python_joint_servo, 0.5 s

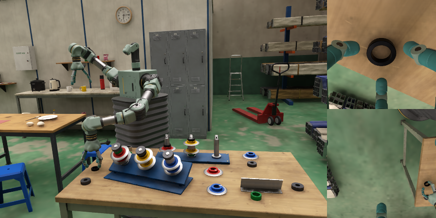R joints -28 133 56 112 -85 111 107, 373 -257 463, 0 0 -100, 0 100 0, 142, tips 0 -82 147, 71 41 147, -71 41 147. L joints 65 34 -74 67 -141 100 99, 586 276 36, 0 0 -100, -14 99 0, 66, tips 0 41 147, 35 -20 146, -35 -20 146. Torso joints 440. Base. Camera 1230 1572 647, -67 -71 -21, -72 69 -5
right.servo_j([-0.493, 2.326, 0.981, 1.951, -1.484, 1.944, 1.867])
right.gripper.move(0.142)
right.move_thumb(0.000, -0.082, 0.147)
right.move_index(0.071, 0.041, 0.147)
right.move_middle(-0.071, 0.041, 0.147)
left.servo_j([1.131, 0.589, -1.287, 1.173, -2.461, 1.753, 1.722])
left.gripper.move(0.066)
left.move_thumb(0.000, 0.041, 0.147)
left.move_index(0.035, -0.020, 0.146)
left.move_middle(-0.035, -0.020, 0.146)
torso.move(0.440)
base.move(0.000, 0.000, 0.000)

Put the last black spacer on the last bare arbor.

left.servo_j([1.131, 0.592, -1.287, 1.173, -2.460, 1.752, 1.720])
left.move_index(0.036, -0.020, 0.146)
